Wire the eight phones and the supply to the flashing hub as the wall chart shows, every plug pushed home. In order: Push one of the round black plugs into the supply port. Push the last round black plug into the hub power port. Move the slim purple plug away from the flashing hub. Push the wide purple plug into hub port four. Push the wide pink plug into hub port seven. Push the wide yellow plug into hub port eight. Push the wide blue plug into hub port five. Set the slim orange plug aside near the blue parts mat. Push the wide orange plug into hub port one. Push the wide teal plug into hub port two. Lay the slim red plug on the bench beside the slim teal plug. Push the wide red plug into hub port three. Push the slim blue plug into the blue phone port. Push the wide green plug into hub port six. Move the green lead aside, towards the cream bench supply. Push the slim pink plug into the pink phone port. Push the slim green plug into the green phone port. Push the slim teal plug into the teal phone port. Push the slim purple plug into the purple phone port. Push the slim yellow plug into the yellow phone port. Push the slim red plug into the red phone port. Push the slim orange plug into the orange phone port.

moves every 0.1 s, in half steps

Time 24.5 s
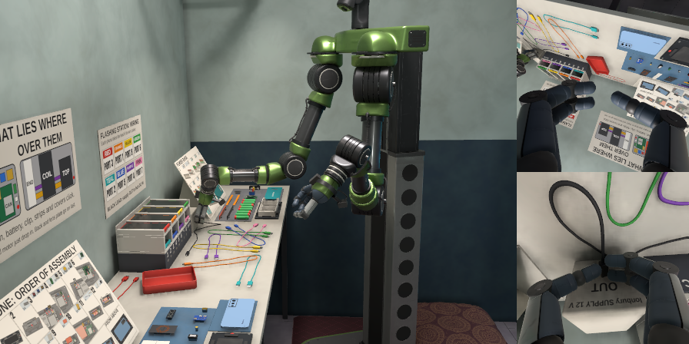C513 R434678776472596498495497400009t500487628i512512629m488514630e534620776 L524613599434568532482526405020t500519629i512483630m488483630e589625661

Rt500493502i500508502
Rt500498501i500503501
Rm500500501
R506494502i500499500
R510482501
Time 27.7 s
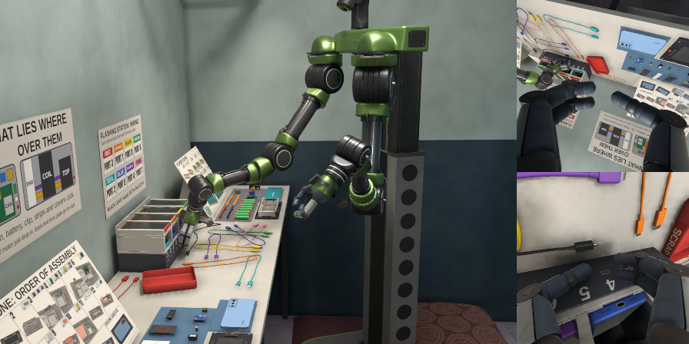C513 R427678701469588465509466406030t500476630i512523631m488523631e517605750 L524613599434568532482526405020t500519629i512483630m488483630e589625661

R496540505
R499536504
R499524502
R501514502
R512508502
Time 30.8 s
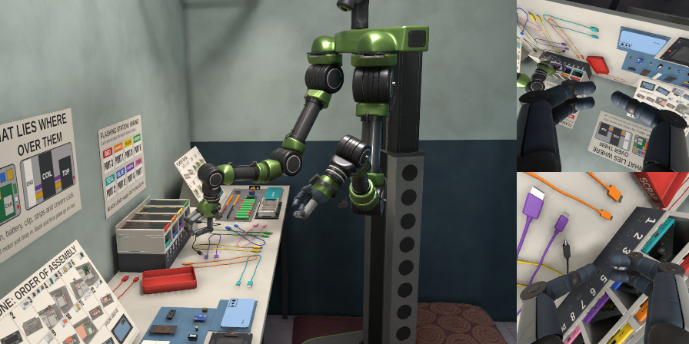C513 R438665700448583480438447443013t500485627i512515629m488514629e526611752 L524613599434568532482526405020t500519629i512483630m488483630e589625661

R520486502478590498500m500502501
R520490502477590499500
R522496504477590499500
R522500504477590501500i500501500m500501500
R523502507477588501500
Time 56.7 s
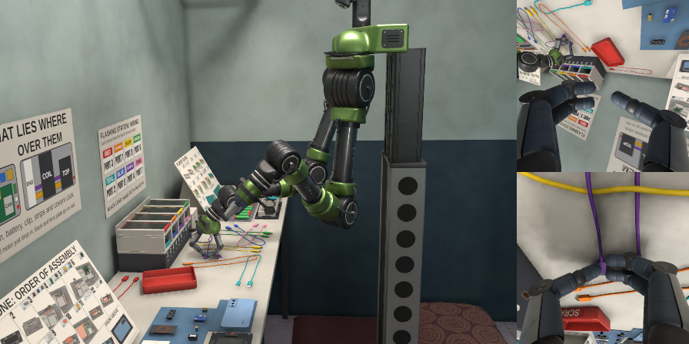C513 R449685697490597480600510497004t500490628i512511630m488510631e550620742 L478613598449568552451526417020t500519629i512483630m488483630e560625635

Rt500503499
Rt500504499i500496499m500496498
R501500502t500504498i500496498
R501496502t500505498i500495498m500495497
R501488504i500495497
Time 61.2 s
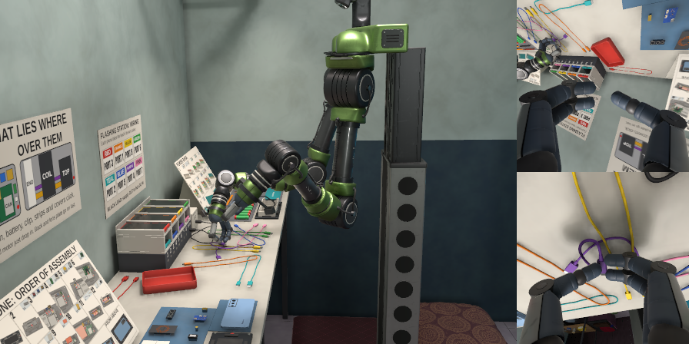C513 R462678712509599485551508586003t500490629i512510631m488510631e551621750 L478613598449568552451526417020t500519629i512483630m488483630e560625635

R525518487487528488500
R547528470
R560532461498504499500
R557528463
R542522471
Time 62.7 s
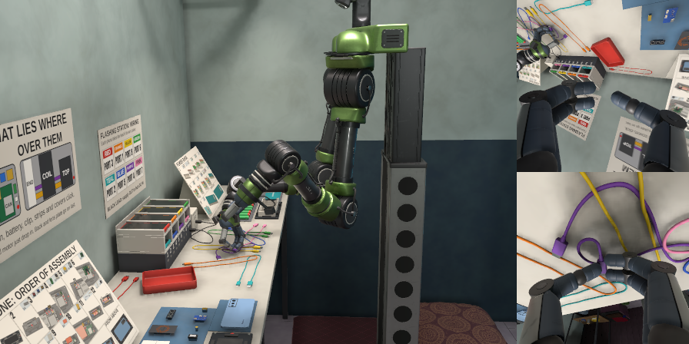C513 R473681704511598481557509581003t500490629i512510631m488510631e561624750 L478613598449568552451526417020t500519629i512483630m488483630e560625635

R498482506522454523500
R501490502528436531500
R502490501532428533500
R501492502532424533500
R501492502532422533500
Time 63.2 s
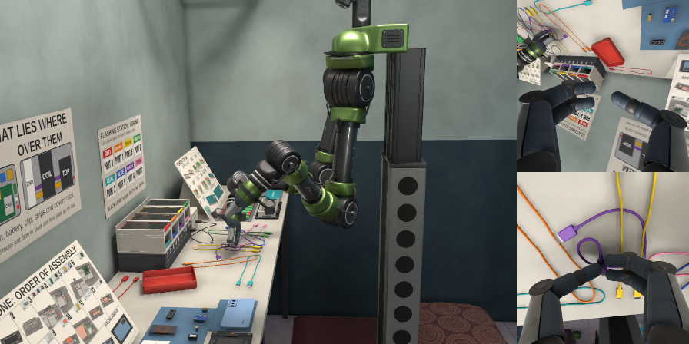C513 R473678705490599505509496600003t500490629i512510631m488510631e561624749 L478613598449568552451526417020t500519629i512483630m488483630e560625634

R501494502531420530500
R501494502529420529500
R503496505529420528500
R503496505527420527500
R501496504528418525500
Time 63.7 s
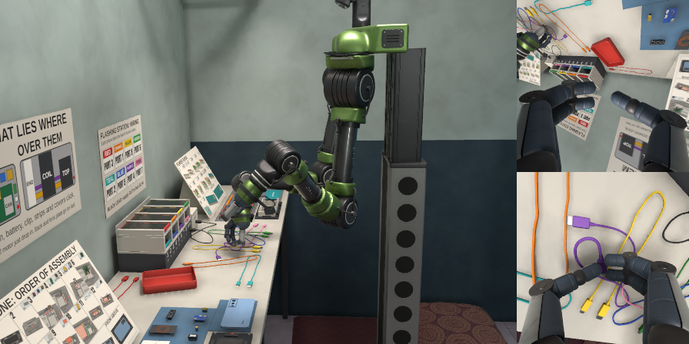C513 R472676706462592512453470583003t500490629i512510631m488510631e564624748 L478613598449568552451526417020t500519629i512483630m488483630e560625635

R501496504527416523500
R503498505527416521500
R503496503525416520500
R501496502523416520500
R501496504523414520500i500486490m500488494
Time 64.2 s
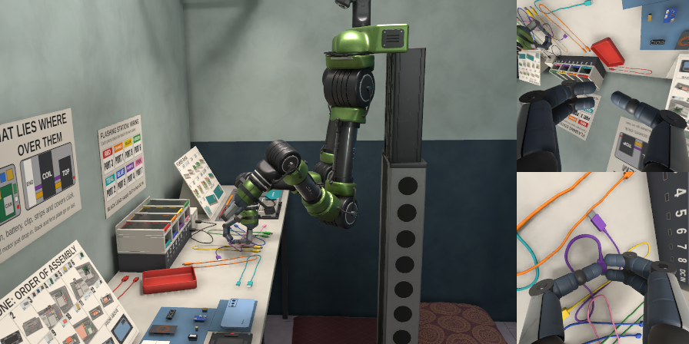C513 R472675706444582497421447530003t500490629i512510631m488510631e567625749 L478613598449568552451526417020t500519629i512483630m488483630e560625635

R502498507522414517500
R502498507522414517500
R503498505520414516500
R503498505520414516500
R503500505520414516500
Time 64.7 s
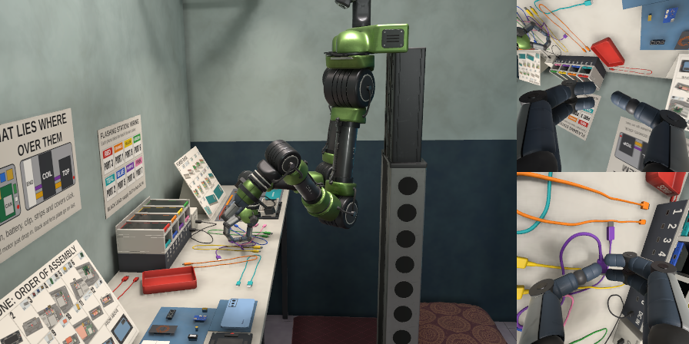C513 R472674706444577471430437468003t500490629i512510631m488510631e570625751 L478613598449568552451526417020t500519629i512483630m488483630e560625634

R503500505520414516500
R505502506520412516500
R505500506518412516500
R506502508518414518500
R505502506520414518500
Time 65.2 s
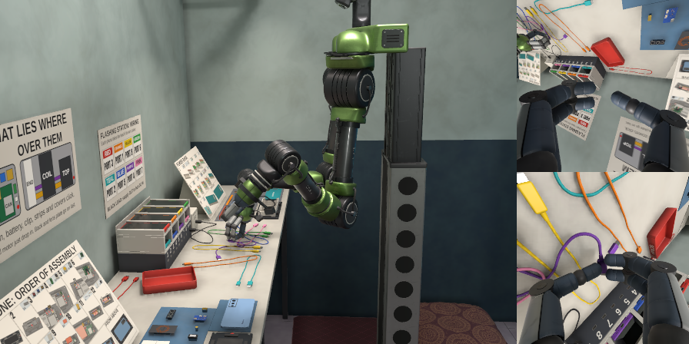C513 R472674707462577449477438425003t500490629i512510631m488510631e571625751 L478613598449568552451526417020t500519629i512483630m488483630e560625634

R507504506521414521500
R505502506521414521500
R505504506521414521500
R505504506522416523500
R505506506524416526500
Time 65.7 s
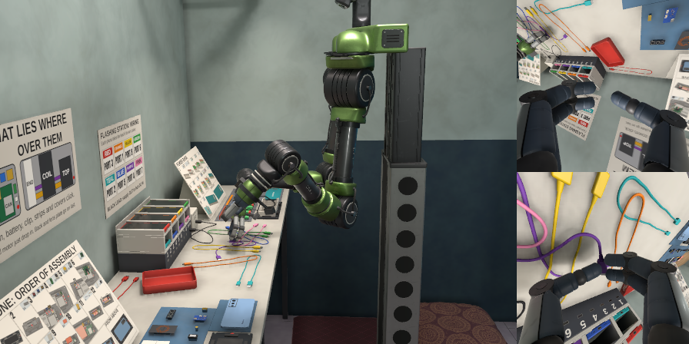C513 R474675708486582444540453421003t500490629i512510631m488510631e570625752 L478613598449568552451526417020t500519629i512483630m488483630e560625634

R505506506524416526500
R505506506525418526500
R503506505527418529500
R503508503528420531500
R503510503530422534500
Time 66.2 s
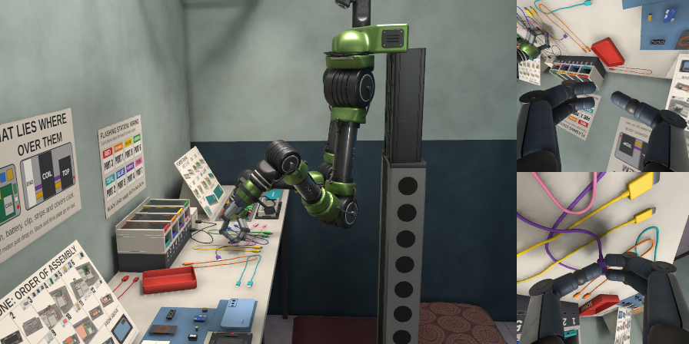C513 R474676709499590456585478452003t500490629i512510631m488510631e572626752 L478613598449568552451526417020t500519629i512483630m488483630e560625634

R503510503531422534500
R503512503531426534500
R501510502528438531500
R502510501522454525500
R503518489514474517500
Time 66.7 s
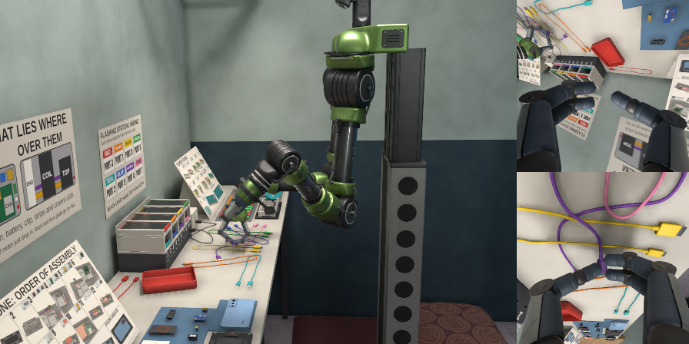C513 R474678709493597478600508503003t500490629i512510631m488510631e576626753 L478613598449568552451526417020t500519629i512483630m488483630e560625634

R504528474506488508500
R503532468
R503528468
R503524476498500499500
R505518485
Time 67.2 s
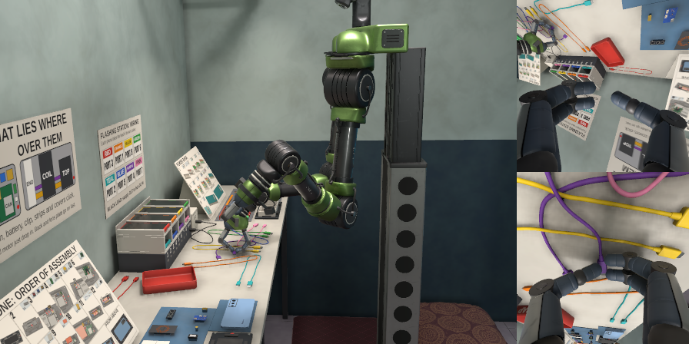C513 R475685703492597479599510506003t500490629i512510631m488510631e575626752 L478613598449568552451526417020t500519629i512483630m488483630e560625634

hold
R502504499
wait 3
Rt500513491i500488492m500491496
Rt500504497i500496498m500497499
Rt500499500i500501500m500501500
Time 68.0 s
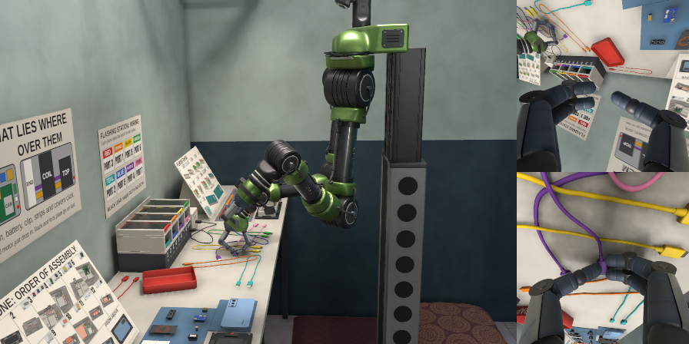C513 R475685702492597479599510506004t500490628i512510631m488510632e574626752 L478613598449568552451526417020t500519629i512483630m488483630e560625634

Rt500498500i500502500m500502500
Rt500496500i500504500m500504500
Rt500495500i500505500m500505500
Rt500493501i500506500m500507500
Rm500505499
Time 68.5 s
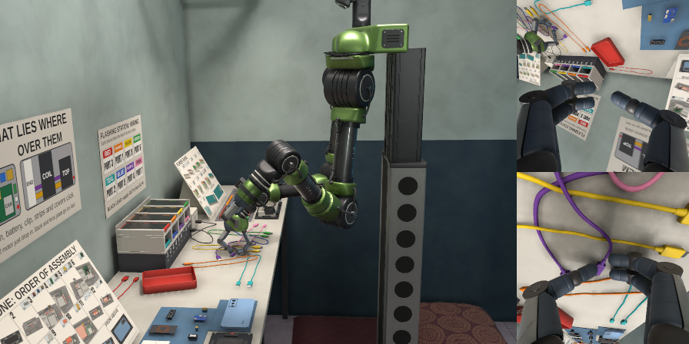C513 R475685702492597479599509506016t500484629i512516631m488516632e574626752 L478613598449568552451526417020t500519629i512483630m488483630e560625634

Rm500503499
hold
R501498502
R502488507
R504474516t500497500i500502500m500502500
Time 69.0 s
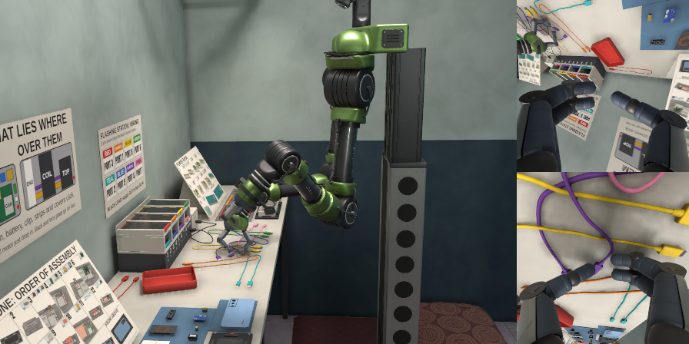C513 R475684702492597479599510506020t500481629i512518631m488518631e575626752 L478613598449568552451526417020t500519629i512483630m488483630e560625634

R504460537
R506450558t500498500
R510452578
R512458587500498500500
R511470581
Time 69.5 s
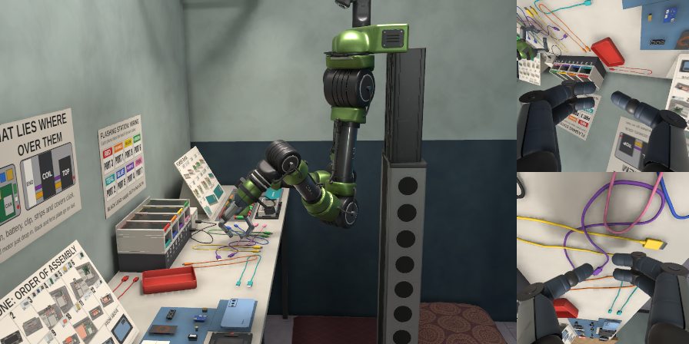C513 R476674717492597478599510507024t500479629i512520631m488520631e580626755 L478613598449568552450526417020t500519629i512483630m488483630e560625634

R508480563500500500500
R506492537
hold
hold
hold
hold
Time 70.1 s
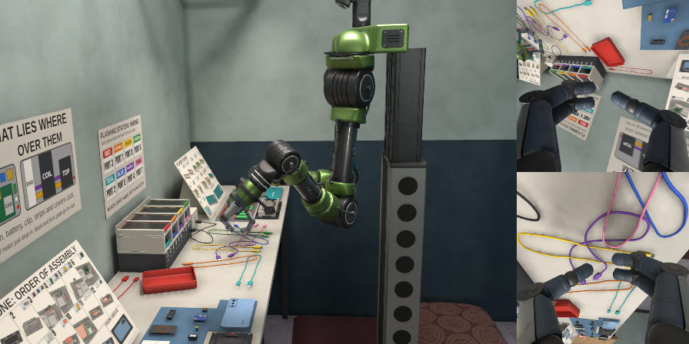C513 R477672723492597478599510507024t500479629i512520631m488520631e583626756 L478613598449568552451526417020t500519629i512483630m488483630e560625634

hold
B500500504
B500499516
B501499533
B501499549
R502500501 B502500559
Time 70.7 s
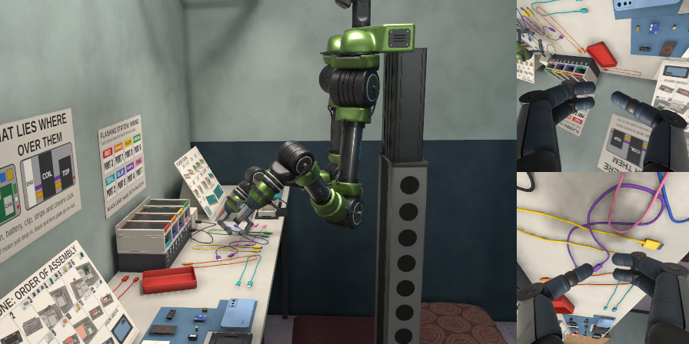C513 R475672713494597478598510516024t500479629i512520631m488520631e577626755 L488613588444568547458526413020t500519629i512483630m488483630e566625632

B502499565
B502499565
B501499560
B501500549
B501500535
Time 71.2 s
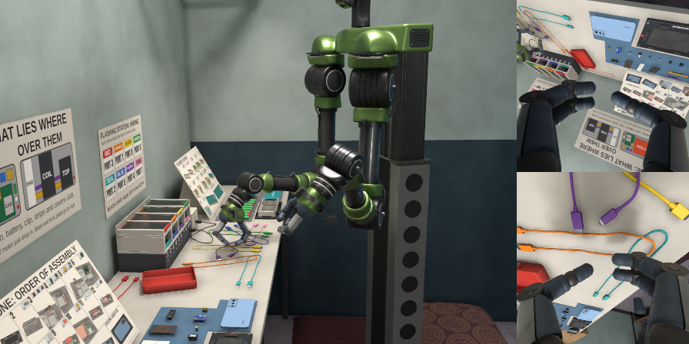C513 R474672686499597477592509537024t500479629i512520631m488520631e565626750 L515613567435568534479526406020t500519629i512483630m488483630e581625627

R501502502 B500500518
hold
hold
hold
hold
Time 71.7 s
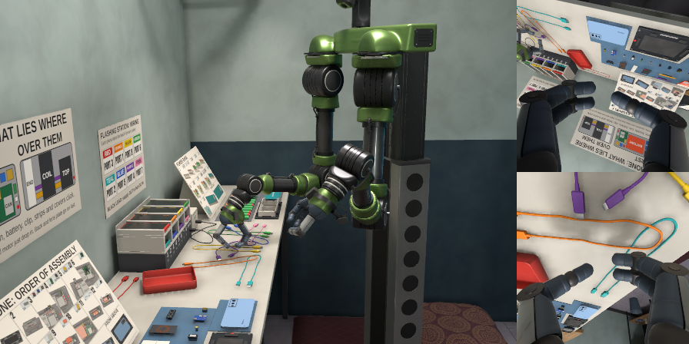C513 R474672682500597477591510540024t500479629i512520631m488520631e563626749 L519613564434568532482526405020t500519629i512483630m488483630e583625627

hold
R487502517500508500500
R469504534500518500500
R447506553499528502500
R437508563499534502500
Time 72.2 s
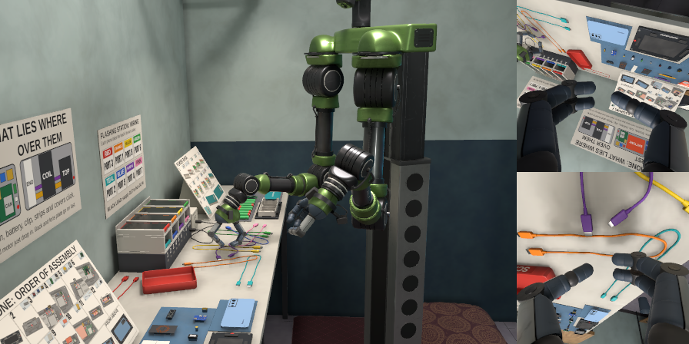C513 R468672688497597477595510529024t500479629i512520631m488520631e562626748 L519613564434568532482526405020t500519629i512483630m488483630e583625627

R445510559499530502500
R460510544501524502500
R477508527501514502500
R487504515502508501500
hold
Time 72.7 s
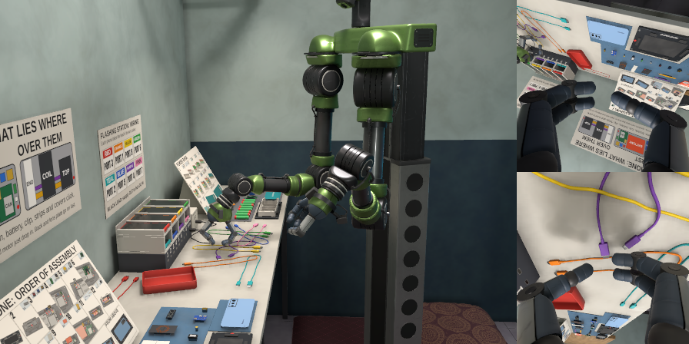C513 R460674696493597478598510515024t500479629i512520631m488520631e560626747 L519613564434568532482526405020t500519629i512483630m488483630e583625627

R499502504500502500500
hold
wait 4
R502502499
hold
hold
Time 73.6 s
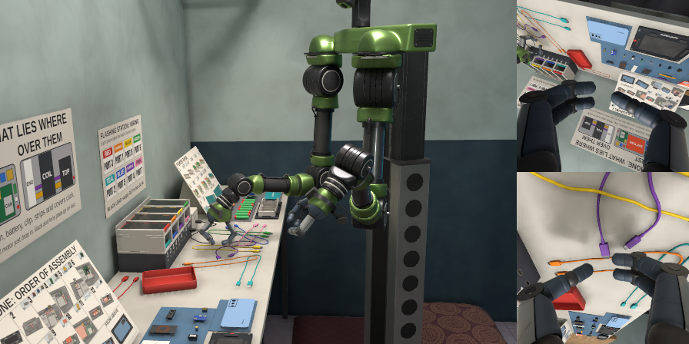C513 R460674696493597478598510515024t500479629i512520631m488520631e560626747 L519613564434568532482526405020t500519629i512483630m488483630e583625627

hold
R498518499500496500500
R497536497500492500500
R497546497
R500548500
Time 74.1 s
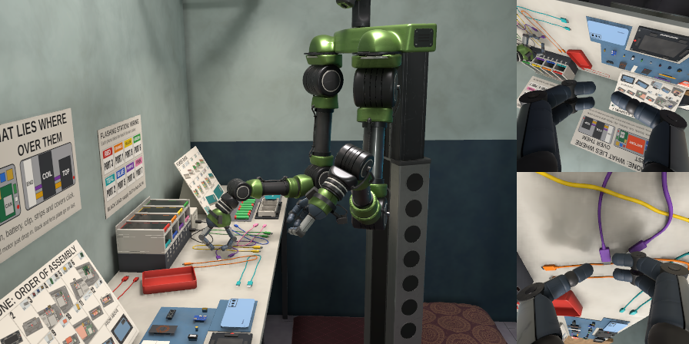C513 R460679695494597478598510518024t500479629i512520631m488520631e559626747 L519613564434568532482526405020t500519629i512483630m488483630e583625627

R502540501499498502500
R502532501
R502522501
R502516501
hold
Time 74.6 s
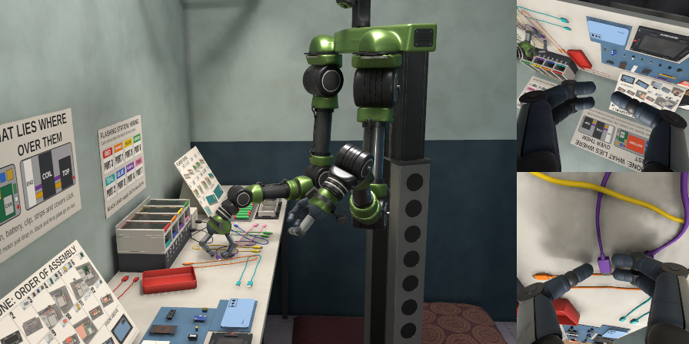C513 R460685695494597478598511519024t500479629i512519630m488520631e559626747 L519613564434568532482526405020t500519629i512483630m488483630e583625627

Ri500501500
hold
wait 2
R501502502
hold
hold
